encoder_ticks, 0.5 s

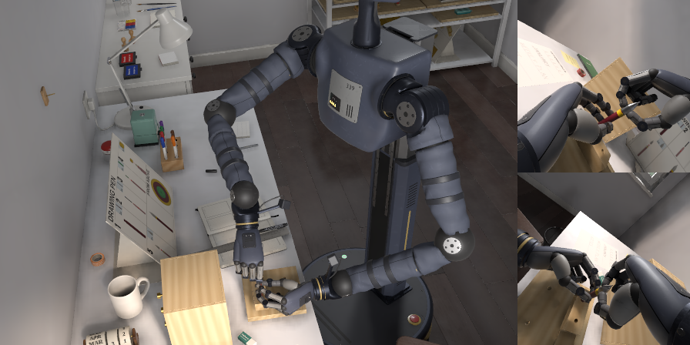R joints 67 8 -93 80 55 -42 21, 523 142 122, 3 5 -100, 51 86 6, 2, tips 19 34 107, 19 57 109, 6 44 69, -10 41 63, -22 40 57. L joints 10 41 -57 86 73 36 58, 519 150 88, 53 -85 0, -85 -53 0, 6, tips 15 -34 124, 26 -55 125, 2 -55 125, -10 -42 57, -20 -38 54. Torso joints 736. Base. Camera 1016 1018 1268, -40 -67 -62, -83 55 -6
2814,2143,993,2955,2671,1575,2292,2,19,34,107,19,57,109,6,44,69,-10,41,63,-22,40,57,2162,2509,1403,3022,2874,2457,2708,6,15,-34,124,26,-55,125,2,-55,125,-10,-42,57,-20,-38,54,736,0,0,2048

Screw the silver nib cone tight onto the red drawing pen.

2814,2142,993,2955,2670,1575,2292,4,10,33,106,27,60,108,6,44,69,-10,41,63,-21,40,57,2162,2508,1403,3022,2875,2457,2707,0,18,-66,110,21,-40,118,5,-39,116,-10,-43,56,-20,-38,54,736,0,0,2048
